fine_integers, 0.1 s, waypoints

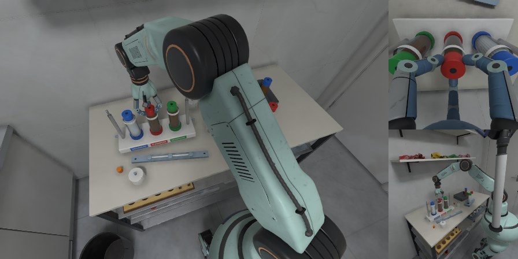R 560 204 199, 0 0 -100, 55 83 0, 37, tips 0 -26 146, 23 13 146, -23 14 146. Base. Head -19 55. Camera 39 187 747, 54 -19 -82, -33 -95 0
56049,20404,19940,-9097,-30041,38,3693,0,-2620,14611,2254,1310,14588,-2333,1384,14617,0,0,0,-3330,9608

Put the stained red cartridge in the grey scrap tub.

56087,20424,24699,-8961,-30095,26,2199,0,-1894,14361,1427,854,14256,-1420,828,14250,73,-70,8,-3294,9527
